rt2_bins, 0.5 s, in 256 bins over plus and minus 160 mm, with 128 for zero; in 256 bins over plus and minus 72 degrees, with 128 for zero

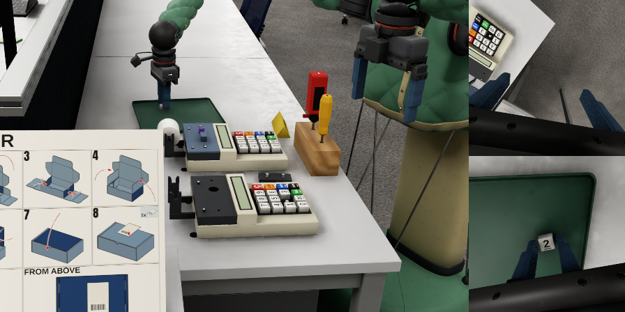R 643 -467 26, 0 0 -100, -12 -99 0, 30. L 715 465 355, 0 0 -100, 0 100 0, 110. Base. Camera 1479 1145 711, -51 -74 -43, -84 55 5

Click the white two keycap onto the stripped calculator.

0 128 128 128 128 128 128 255 128 128 128 128 128 128 0 128 128 128
